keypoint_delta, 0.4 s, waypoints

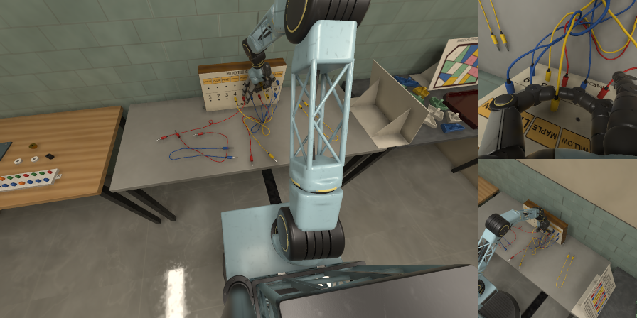R 136 624 859, 24 94 23, -91 30 -27, 1, tips 0 -15 156, 30 106 170, 0 9 159, -30 105 171. Base. Camera 781, 0 85 53, 100 0 0

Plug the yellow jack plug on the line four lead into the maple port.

R498497502518494505484506492t500492503i500518487m500511502r500518487 B500500500
